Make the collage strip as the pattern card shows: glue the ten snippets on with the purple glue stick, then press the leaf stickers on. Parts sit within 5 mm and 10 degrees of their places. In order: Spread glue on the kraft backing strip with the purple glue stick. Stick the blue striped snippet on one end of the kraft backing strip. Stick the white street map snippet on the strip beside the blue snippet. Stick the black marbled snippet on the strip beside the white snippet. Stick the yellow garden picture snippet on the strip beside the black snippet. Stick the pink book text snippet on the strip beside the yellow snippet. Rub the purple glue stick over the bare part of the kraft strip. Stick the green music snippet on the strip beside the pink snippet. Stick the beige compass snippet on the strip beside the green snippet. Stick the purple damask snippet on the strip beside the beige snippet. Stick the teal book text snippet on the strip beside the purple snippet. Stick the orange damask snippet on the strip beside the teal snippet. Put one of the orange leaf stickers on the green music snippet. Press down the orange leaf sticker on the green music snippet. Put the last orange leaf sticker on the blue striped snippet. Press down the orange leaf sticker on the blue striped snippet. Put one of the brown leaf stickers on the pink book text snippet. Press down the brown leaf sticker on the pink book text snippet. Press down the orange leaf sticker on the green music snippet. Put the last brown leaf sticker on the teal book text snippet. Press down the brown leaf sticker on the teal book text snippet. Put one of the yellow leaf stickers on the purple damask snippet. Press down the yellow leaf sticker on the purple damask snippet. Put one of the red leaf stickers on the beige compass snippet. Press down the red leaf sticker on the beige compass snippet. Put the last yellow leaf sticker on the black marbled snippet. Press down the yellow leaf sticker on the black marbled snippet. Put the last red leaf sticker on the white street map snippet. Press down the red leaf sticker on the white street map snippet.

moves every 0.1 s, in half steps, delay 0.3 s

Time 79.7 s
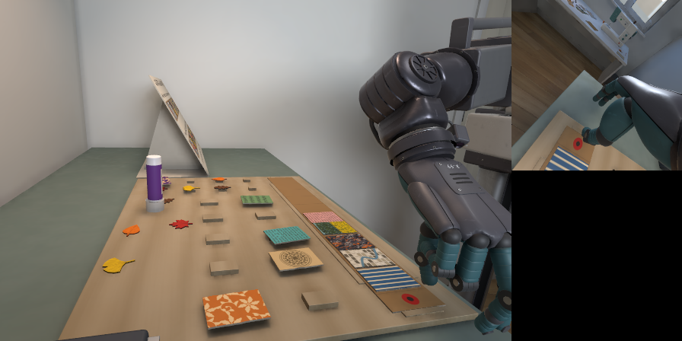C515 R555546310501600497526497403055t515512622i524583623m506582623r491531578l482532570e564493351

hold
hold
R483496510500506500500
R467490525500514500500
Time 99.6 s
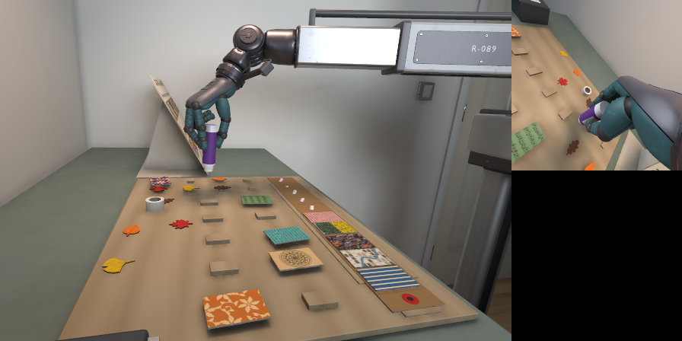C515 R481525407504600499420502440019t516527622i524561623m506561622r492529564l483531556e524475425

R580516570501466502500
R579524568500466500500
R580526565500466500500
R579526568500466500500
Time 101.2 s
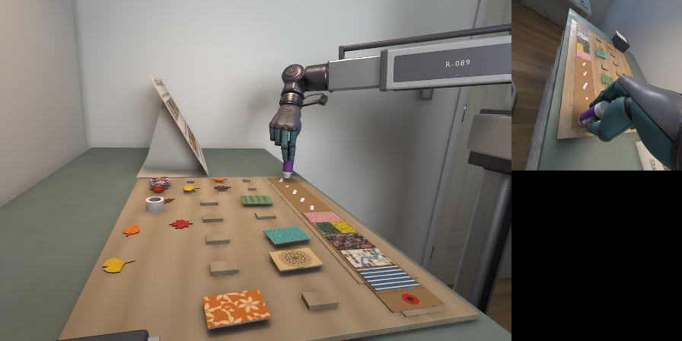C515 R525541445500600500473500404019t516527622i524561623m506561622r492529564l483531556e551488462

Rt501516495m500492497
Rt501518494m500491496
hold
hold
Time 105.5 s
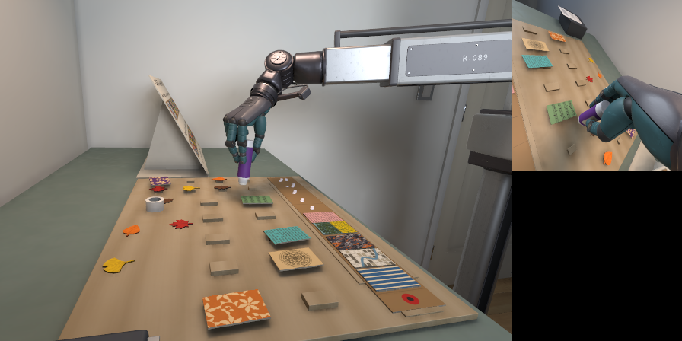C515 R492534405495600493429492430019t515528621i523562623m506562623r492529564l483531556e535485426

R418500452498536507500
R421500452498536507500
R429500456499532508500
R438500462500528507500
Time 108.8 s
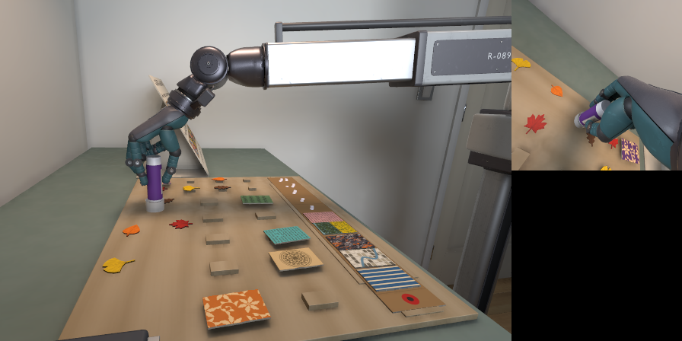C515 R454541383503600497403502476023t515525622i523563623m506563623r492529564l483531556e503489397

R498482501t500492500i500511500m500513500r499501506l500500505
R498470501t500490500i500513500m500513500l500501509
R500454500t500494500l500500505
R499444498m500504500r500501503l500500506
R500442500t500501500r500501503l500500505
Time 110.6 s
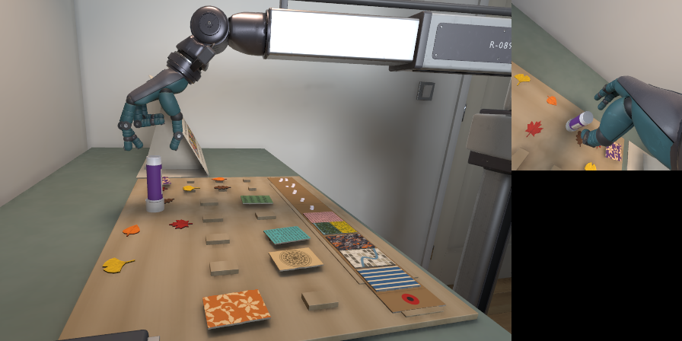C515 R454524383502600497403502476059t515501623i520595621m505558613r491531578l481532570e504475397

hold
R503500500500502500500t500502500i499499500
R515498504500514500500t500506500i499496501
R532496509500530500500t500509500i499493502
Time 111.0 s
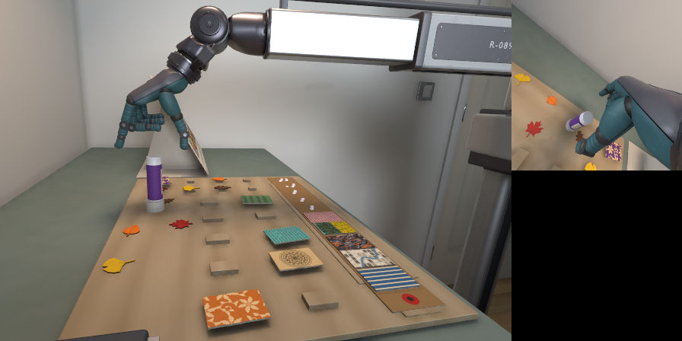C515 R454525383502600497403502476065t515490622i516603619m506537588r491531578l481532570e504475397

R550496513501546502500t500510500i500491503
R560500517503556500500t500509499
R567510519503562500500t500510492i500493500
R567522519503564500500t500511487i500492493
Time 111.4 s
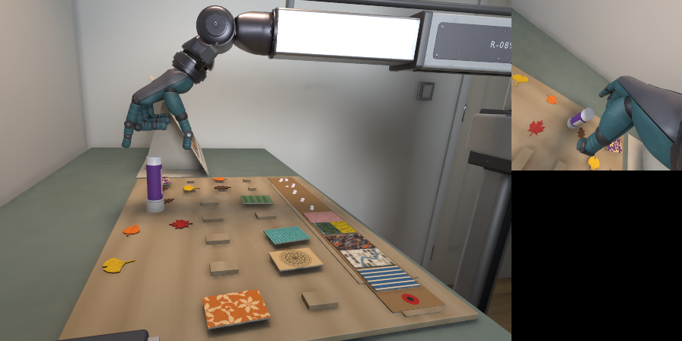C515 R457524384502600497401502486057t515496622i515599620m506536587r491531578l481532570e508474396

R569532518503564500500t500509487i500490488
R567540519504564499500t500502496i500496493
R567544519504564499500t500503497i500497493
R567544519503564498500t500503498i500498500l501500500
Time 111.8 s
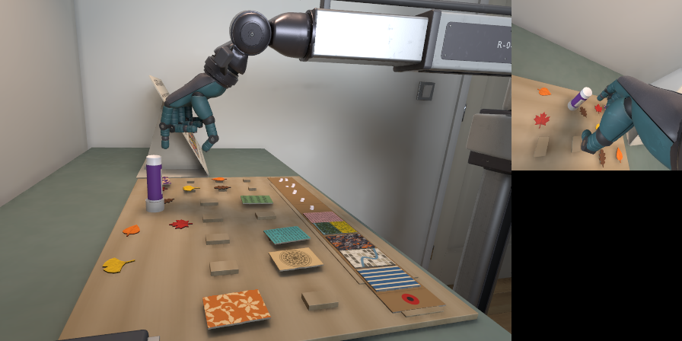C515 R472527389499600497406500533035t515511612i515587618m506536587r491531578l481532570e526478388

R567544519503564498500t501510497i501490500m500499497r500499497l501500498
R567544519503566498500t500500499i500498497m500501500r501500500l501500501
R567544519503566498500t500504499i501495497m500500499r500500499l501500500
R564546519503562498500t500496500i500504496m500501502r500501501l500501502
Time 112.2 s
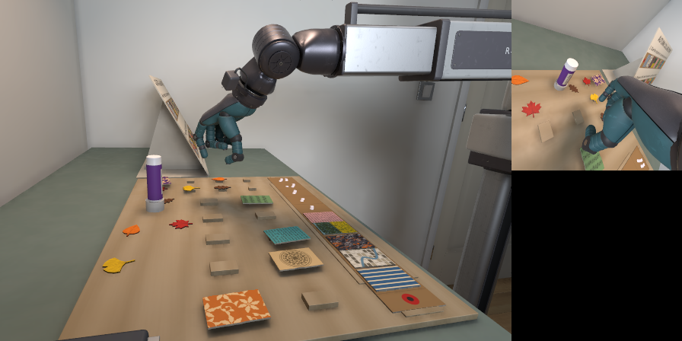C515 R484534392498600498426500567029t515514608i515582611m506536587r491531578l481532570e533483383

R555550516502552496500i500503498m500500501
R543554510502542496500
R525550506502526496500
R510542503
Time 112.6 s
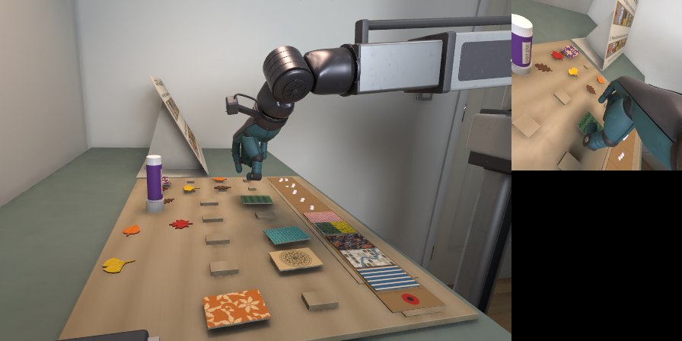C515 R500545397498600501468499595025t516517607i516579608m506536586r491531578l482532570e537493378

R501524502l501500500
hold
hold
hold
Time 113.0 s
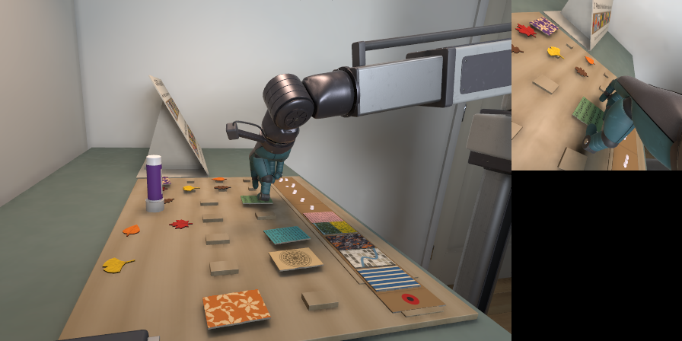C515 R505554398499600502483498598028t516515607i516581607m506536587r491532579l481533571e537500377

hold
R497508500t501504499i501496498
R496514498t501505498i501495498
R498512497500498500500t501505498
Rt500504498i500497499
Rt501504499i501495500
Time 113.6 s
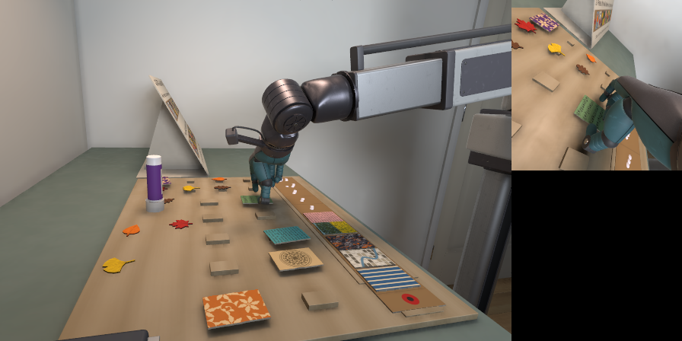C515 R504555398500600502483498598025t516517607i516579606m506536587r491532579l482532570e536501377

R498500501t501504499
Rt501500500i500495500
Rt500501500i500499500
Rt499504499i500497498m500499498r500499497l501500499
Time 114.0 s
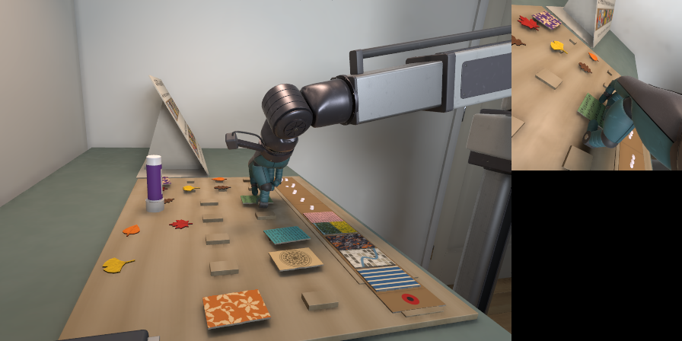C515 R504556398500600502482498598018t517522605i517574605m506536587r491532579l482532570e537502377

Rm500498496r500499496l501499496
Rt500504499i501496499m500498496r500499496
Rm500498496r500499496l501499496
R500498500m500498496r500499496l501499496
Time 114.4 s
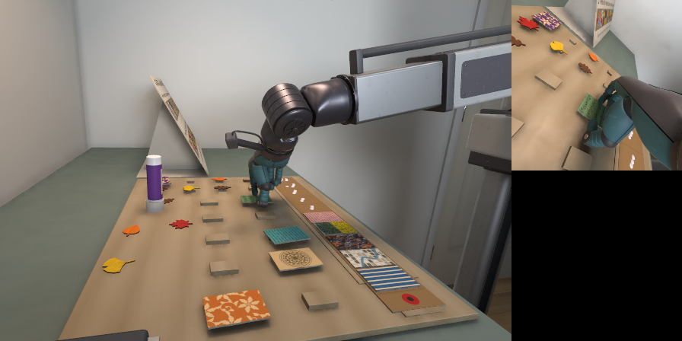C515 R504556398500600502482498598018t517522605i517574605m506536586r491531577l482532570e537502377

R504486499m500499496r500499496
R513476498m500499496r500499496l501500497
R536476495497498500500r500499496
R561486491496496498500m500500497r500500496
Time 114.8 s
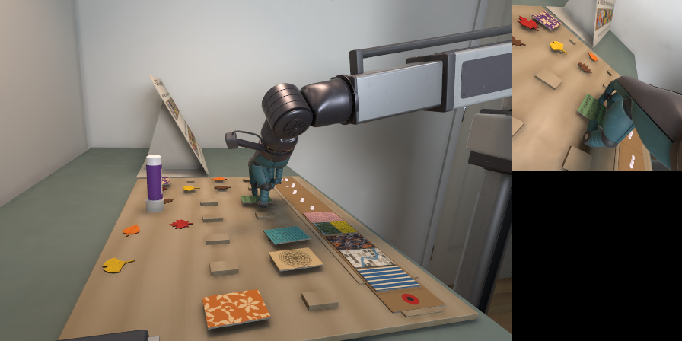C515 R504556398500600502482498598017t517522605i517574605m507533580r492530573l483531564e537501377

R582494488496494498500
R590498487496494498500
R585500486496494498500
R572502488496496498500
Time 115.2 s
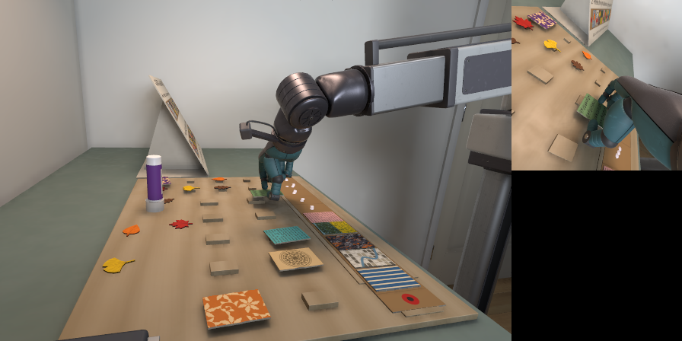C515 R514552396500600500480500598016t517522605i517574606m507533577r492529569l483531561e549497377

R551508491497496500500
R535512496
R516510498
R503504500499500498500
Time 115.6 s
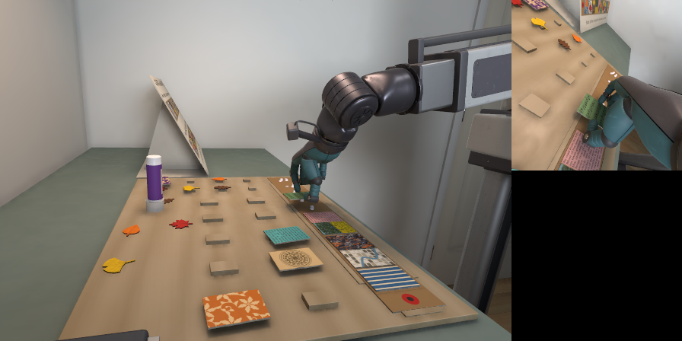C515 R531552394500600497476503597016t517522605i517574606m507533576r492530569l483531561e565496377

R497500500
hold
hold
hold
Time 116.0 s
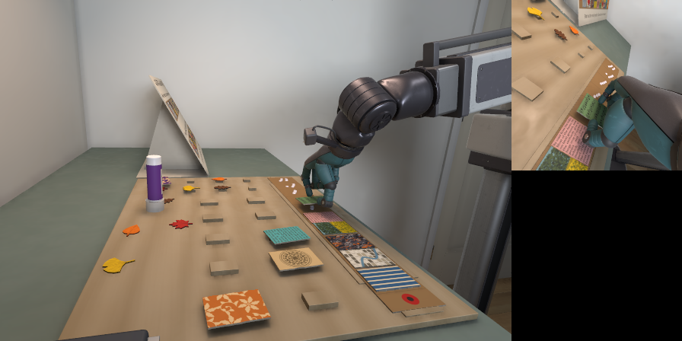C515 R534553394500600497475503597016t517522605i517574606m507533576r492530569l483531561e567497377

R499508498500502500500
R498516497
R498518497500502500500
R497514500
hold
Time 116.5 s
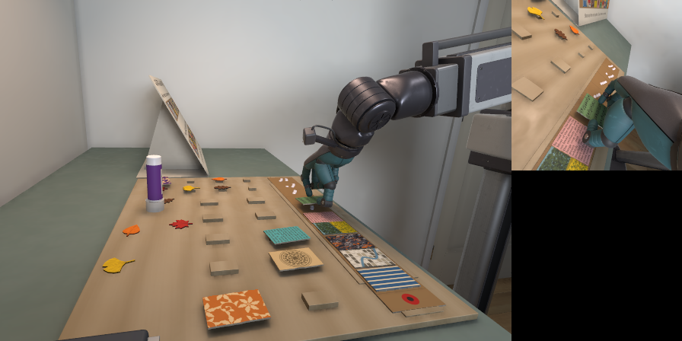C515 R534554393500600497476503597016t517522605i517574606m507533576r492530569l483531561e567498377

hold
hold
Rt500502499i500498499r500500499
Rt500499500i501500500r500500501l501500500
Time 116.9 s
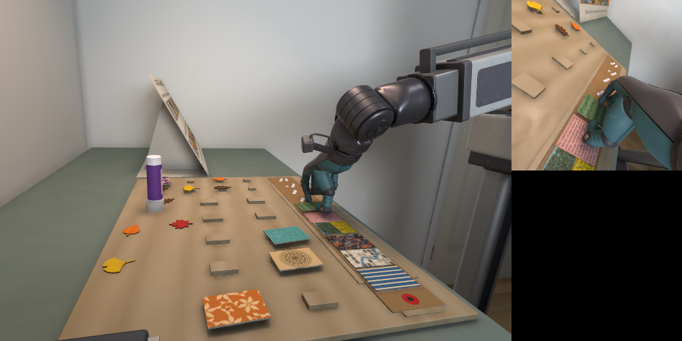C515 R534556393500600497476503597016t517522605i517574606m507533576r492530569l483531561e566500377

Ri500501500r499500500l499500500
Rt500499501r500500499l499500500
Rt499498501i499503500m500501503r500500502l500500502
Rt499494502i499506501m500502507r500500504l501500505
Ri499506502m500502508r500500505l500501504
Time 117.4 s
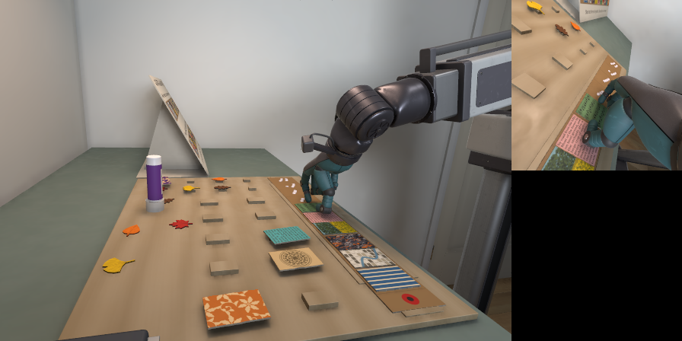C515 R534556393500600497476503597017t517521605i517574605m507533576r491530569l482531561e566500377

Rm500502507r500500504
Ri499501501r500501503l500501502
Rm500501503r500502503l500501505
R498494497l500501505
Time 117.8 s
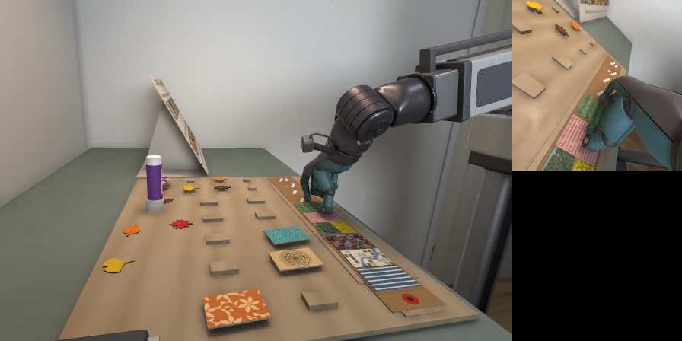C515 R534556393500600497476503597027t516516607i516580607m507535584r492530574l482531565e566500377

R498478494r500501502
R490470477
R483474450502498499500l500500501
R474486422502496499500
R467496404503496500500
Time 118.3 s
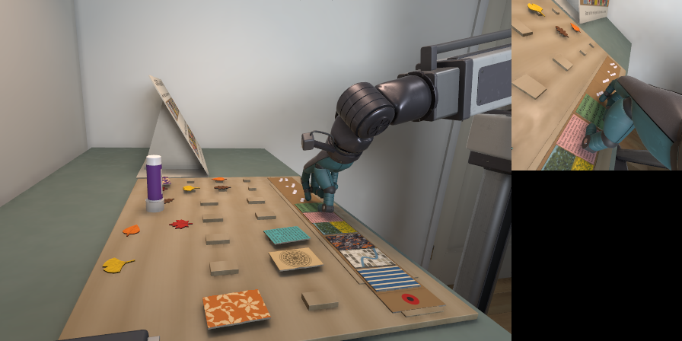C515 R534553392500600497476503597028t516515607i516580607m507536587r492532578l482532570e566497375

R465500394503496500500
R465502391503494500500
R466502393
R466500395500496500500
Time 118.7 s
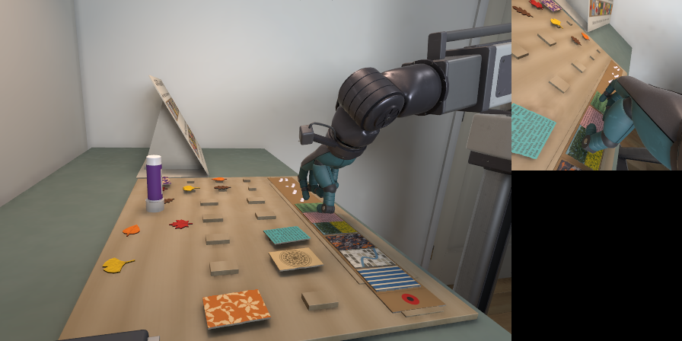C515 R529551375500600499474501597028t516515607i516580607m507536587r492532578l482532570e560496358

R467502404500496500500
R473504418501496502500
R478510439501496502500
R485520461
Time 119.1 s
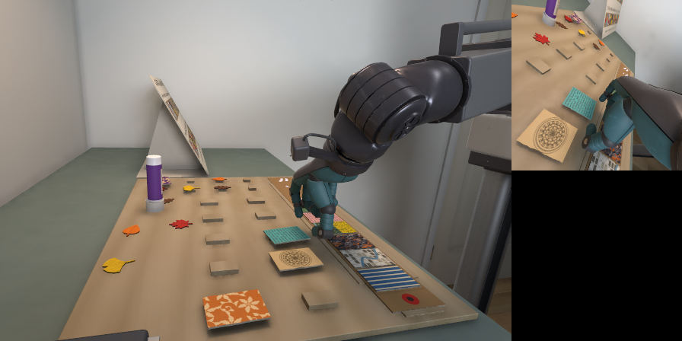C515 R522551353500600501471499596028t516515607i516580607m507536587r492532578l482532570e553497338

R493520480
R498512494
hold
hold
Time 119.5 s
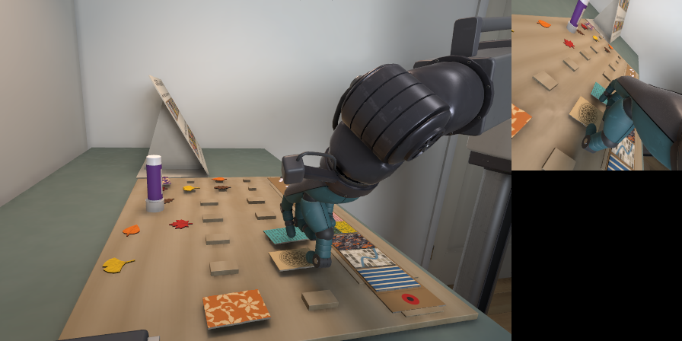C515 R519553342500600502469498595028t516515607i516580607m507536587r492532578l482532570e550499330

hold
hold
hold
hold
R497500502
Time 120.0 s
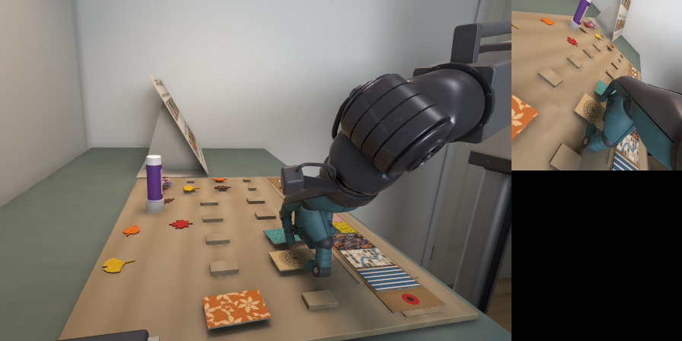C515 R518554341500600502469498595028t516515607i516580607m507536587r492532578l482532570e550501329

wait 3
R495506504t501504499i501497498
R492510503t501505498i501495498
R494508502
R496504501500498500500t500504498i500497499
Rt500504499i500495500
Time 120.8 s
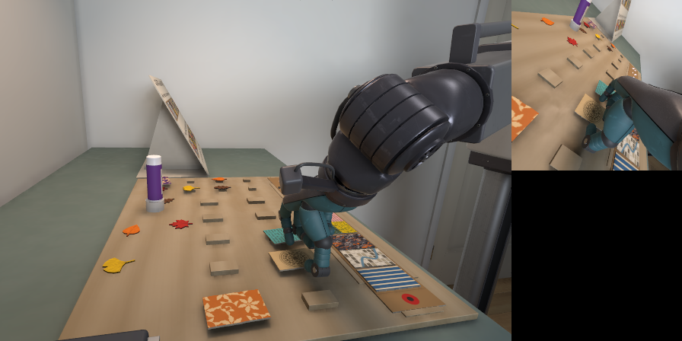C515 R518555341500600502469498595025t516517607i516579606m507536587r492532578l482532570e549501330

R498500501t500505499i500495500
Rt499500500i501495500
Rt500501500i500498499
Rt500504499i501496498m500499497r500499496l501500498
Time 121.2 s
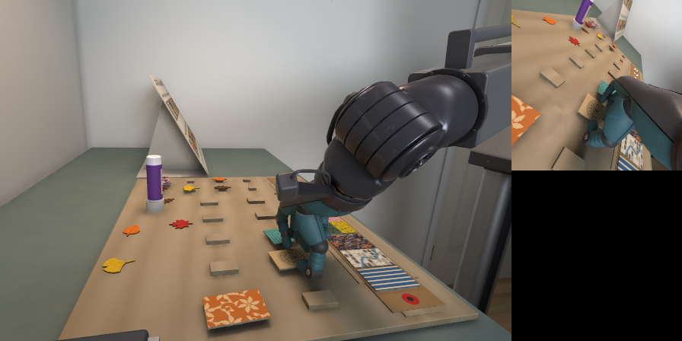C515 R517556341499600502468498595018t517522605i517574606m507536587r492532578l482532570e549502330

Rm500498496l501499496
Rm500498496r500499496
Rm500498496r500499496l501499496
R500498503m500498496r500499496l501499496
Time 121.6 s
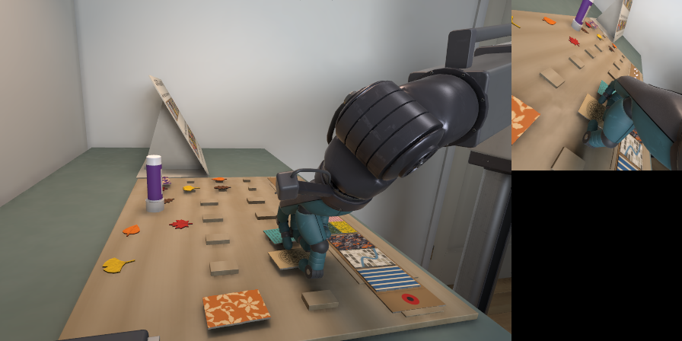C515 R517556341499600502468498595018t517521605i517574606m507535585r492531577l482532569e549502330

R500486507m500499496r500499496
R502474516499502498500m500499497r500499496l501500497
R506476541
R512486566499502498500m500500498r500500497
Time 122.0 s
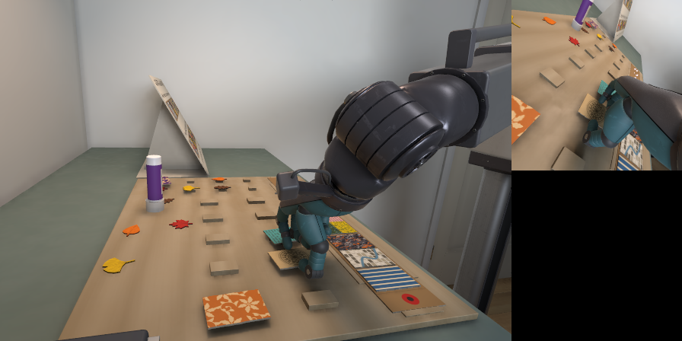C515 R517556341499600502468498595017t517522605i517574605m507533581r492530573l483531564e549502330

R518494590497504500500
R520498603
R521500610500504500500
R521500610500506500500
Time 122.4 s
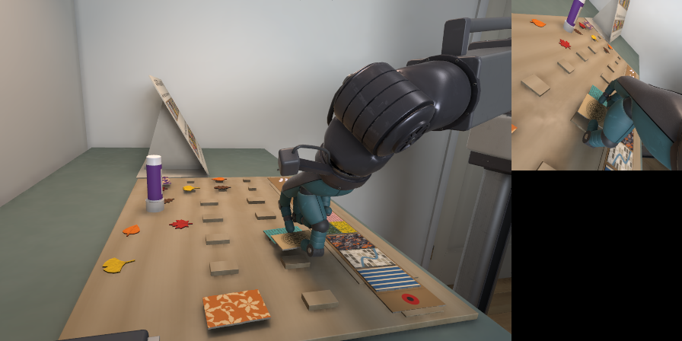C515 R519551351500600501470499595016t517522605i517574605m507532577r492529569l483531561e552497341

R522500609499506498500
R522500609499506498500
R520500605499504498500
R519500601500504500500t501504499m500500499r499500498
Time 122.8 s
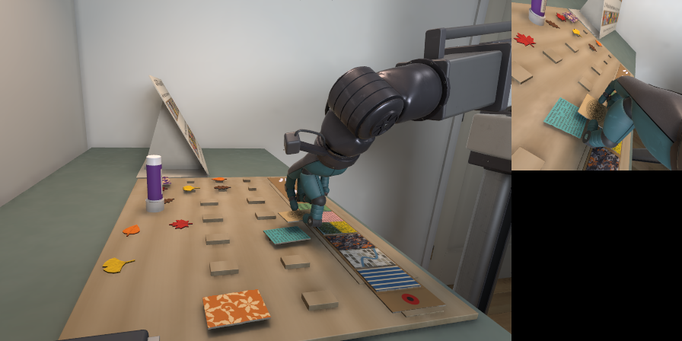C515 R523551370500600499473501596016t517522605i517574605m507533577r492529569l483531561e556497357

R516500588500504500500
R514502575500504500500
R510508553
R507512535500502500500
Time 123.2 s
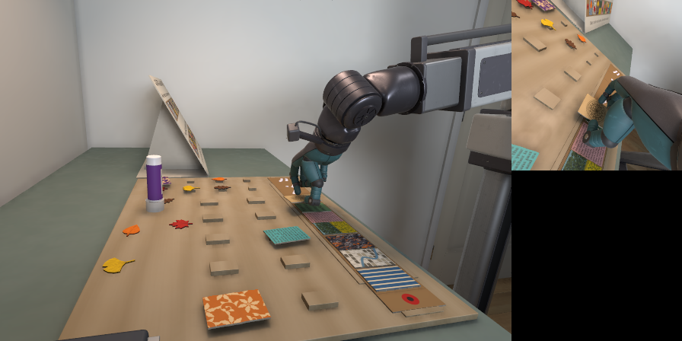C515 R528551395501600497476503597016t517522605i517574605m507533576r492529569l483531561e561496379

R502510519
hold
hold
hold
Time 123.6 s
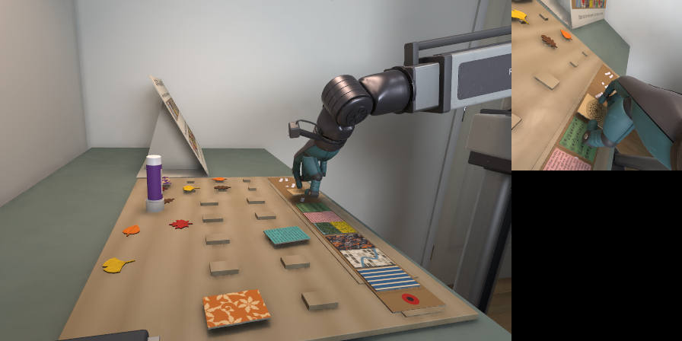C515 R530553404501600497478504597016t517522605i517574605m507533576r492529568l483531561e563497386

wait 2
R500508497
R504516495500498500500
R502518496
R500514500
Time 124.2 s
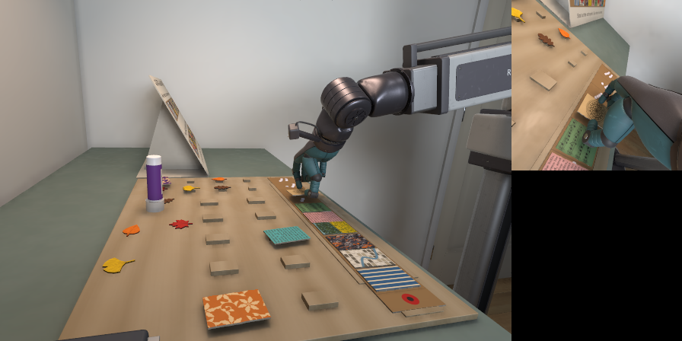C515 R530553405501600497478503597016t517522605i517574605m507533576r492529568l483531561e563497386

hold
hold
hold
Rt500502499i500498499r500500499
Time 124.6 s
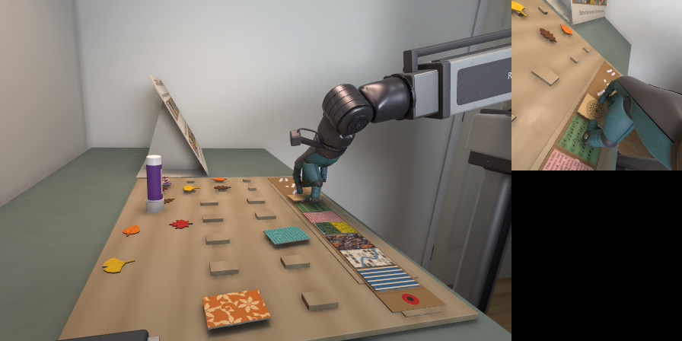C515 R531556405501600497477503597016t517522605i517574605m507533576r492529568l483531561e564499386

Rt500501500i500501500r500500501l500500501
Rt500499500r499500500l499500500
Ri500501500r500500499l501500500
Rt500497501i500502500m500500502r500500501l500500501
Rt499495502i499505500m500502506r500501503l500501502
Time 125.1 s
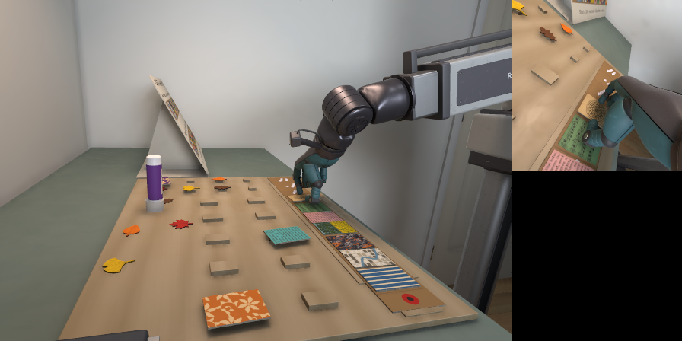C515 R531556405501600497477503597016t518522605i517574605m507533576r492529569l483531561e564500386

Rt498494502i499505502m500503508r500500505l500500502
Ri499504502m500503507r500500505l501500506
Rm500502505r500501505l500501508
Rr500502504
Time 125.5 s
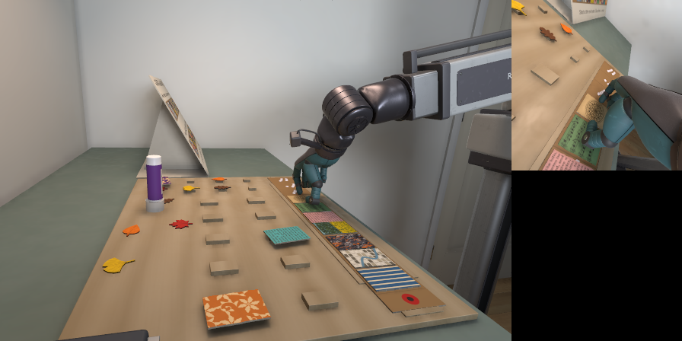C515 R531556405501600497477503597022t517518606i516578605m507534580r492530571l482531562e564500386

R497492500r500501502l500501502
R493478500500498500500r500501501l500501502
R476470505500486500500m500500501
R448476511500470500500
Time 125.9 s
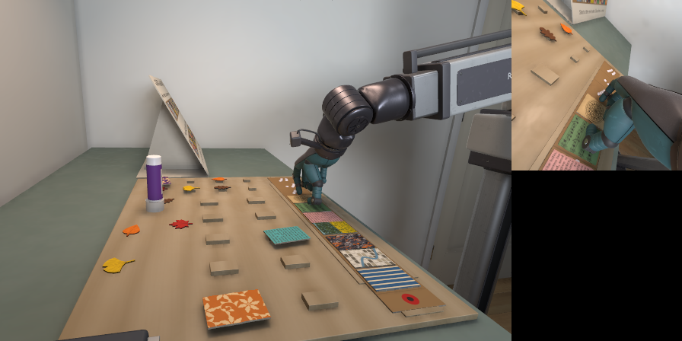C515 R531556405501600497477503597028t516515607i516580607m507536586r492531577l482531569e564500386

R422486516500456500500
R403496521501444502500
R393500524502438503500
R388500525502434503500
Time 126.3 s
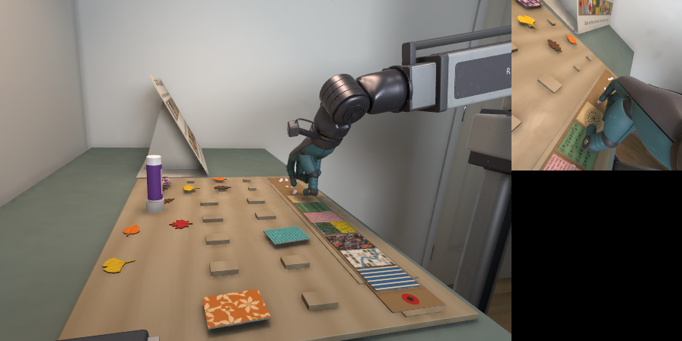C515 R524551406502600497464503593028t516515607i516581607m507536587r492532578l482532570e559495389

R385500524501434504500
R387500526501434504500
R387502526501434504500
R388502525498434504500
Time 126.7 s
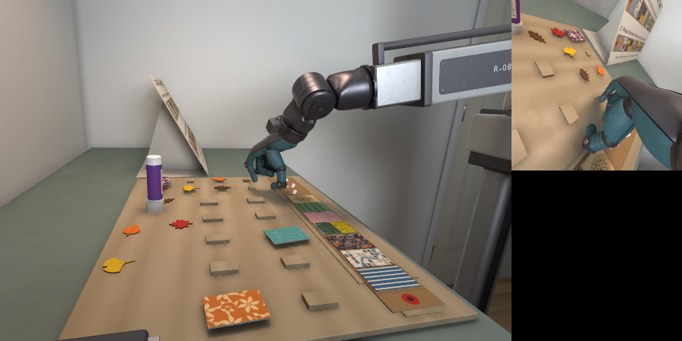C515 R502551411503600499427502568028t516515607i516581607m507536587r492532578l482532570e546496399

R389500526498436504500
R388500527499436506500
R389500526499436506500
R391500525498436504500
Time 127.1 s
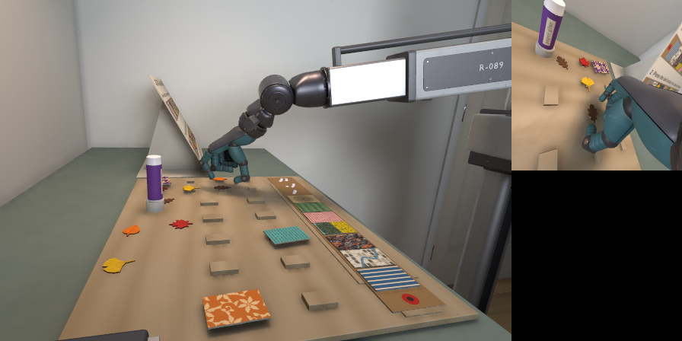C515 R482551415502600500406502533028t516515607i516581607m507536587r492532578l482532570e533497409

R401500522498442504500
R413504518498450504500
R435510514498462504500
R459520509498476501500
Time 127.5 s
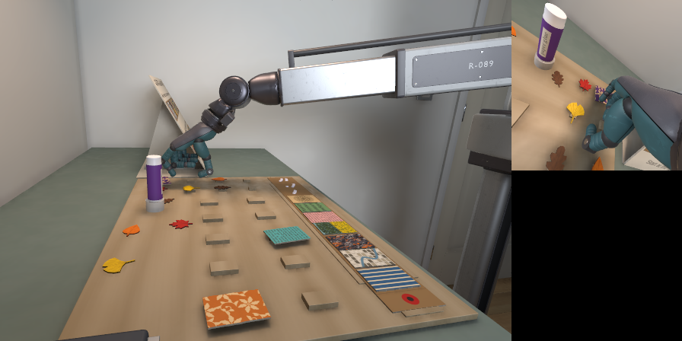C515 R457551420500600500401500483028t516515607i516581607m507536587r492532578l482532570e505498428

R480522503498488501500
R491512502
hold
R500500500500500500500
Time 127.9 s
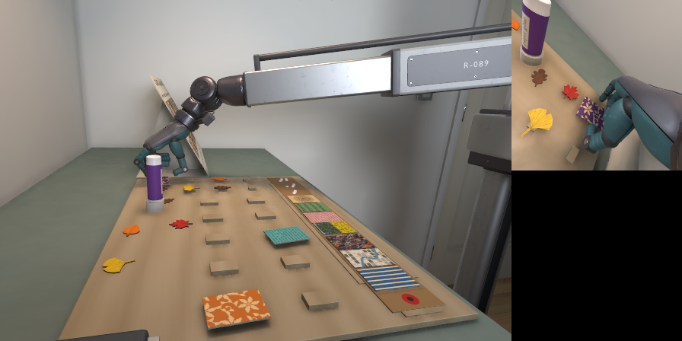C515 R445553423499600500408499461028t516515607i516581607m507536587r492532578l482532570e494500434

hold
hold
hold
hold
hold
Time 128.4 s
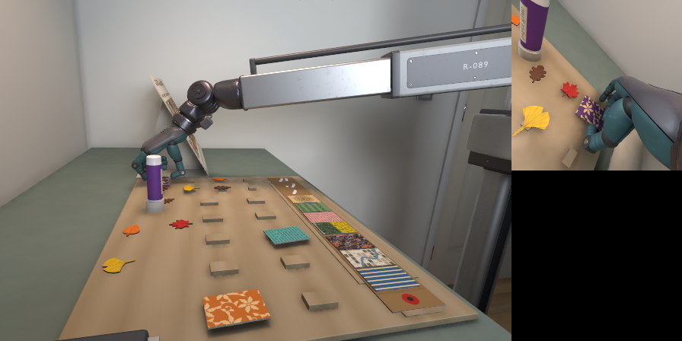C515 R444555423499600499409499459028t516515607i516581607m507536587r492532578l482532570e493501434

R500500497
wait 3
R500504503500496500500
R500508507500492500500
R499508506
R500506503
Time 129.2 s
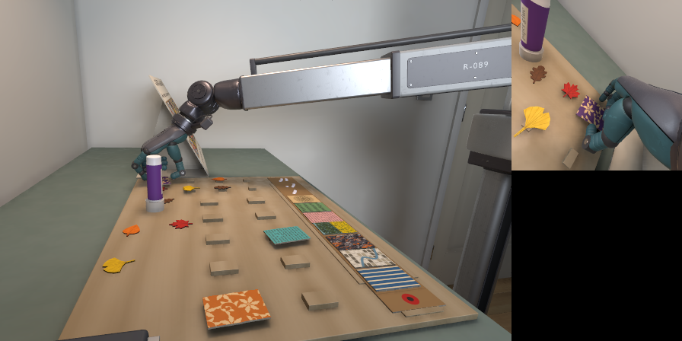C515 R445555422499600499409499459028t516515607i516581607m507536587r492532578l482532570e493502434

hold
hold
hold
R499500498t501504499i501497498
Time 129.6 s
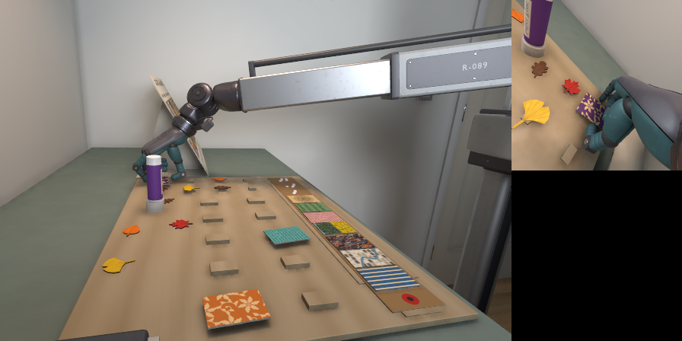C515 R445556423499600499410499456028t516515607i516581607m507536587r492532578l482532570e493503436

Rt501505498i501495498
Rt501505498
Rt500504498i500497499
Rt500504499i500495500
Rt500501500
